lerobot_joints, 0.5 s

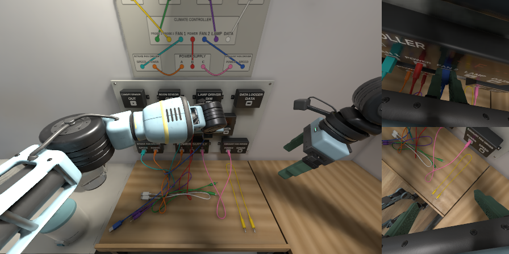R joints 106 68 -61 123 100 -90 3, 428 -271 305, 22 29 -93, 80 -60 0, 110. L joints 116 1 -93 74 54 -79 80, 638 -58 245, 67 2 -75, 3 -100 1, 15. Torso joints 446. Base. Head 0 34. Camera 180 0 579, 83 0 -55, 0 -100 0
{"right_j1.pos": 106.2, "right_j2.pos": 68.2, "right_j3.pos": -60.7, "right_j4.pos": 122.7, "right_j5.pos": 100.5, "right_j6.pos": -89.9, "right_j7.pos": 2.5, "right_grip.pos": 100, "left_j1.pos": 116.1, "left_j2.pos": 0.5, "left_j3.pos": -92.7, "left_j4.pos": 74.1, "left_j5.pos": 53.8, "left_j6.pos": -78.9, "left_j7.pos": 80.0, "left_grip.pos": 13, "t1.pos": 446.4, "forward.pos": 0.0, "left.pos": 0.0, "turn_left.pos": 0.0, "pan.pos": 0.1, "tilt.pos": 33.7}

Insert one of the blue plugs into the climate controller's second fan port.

{"right_j1.pos": 106.2, "right_j2.pos": 68.2, "right_j3.pos": -60.7, "right_j4.pos": 122.7, "right_j5.pos": 100.4, "right_j6.pos": -89.9, "right_j7.pos": 2.5, "right_grip.pos": 100, "left_j1.pos": 116.0, "left_j2.pos": 0.4, "left_j3.pos": -92.7, "left_j4.pos": 74.2, "left_j5.pos": 53.7, "left_j6.pos": -79.3, "left_j7.pos": 80.6, "left_grip.pos": 25, "t1.pos": 446.5, "forward.pos": -0.4, "left.pos": 0.1, "turn_left.pos": 0.0, "pan.pos": 0.1, "tilt.pos": 33.6}
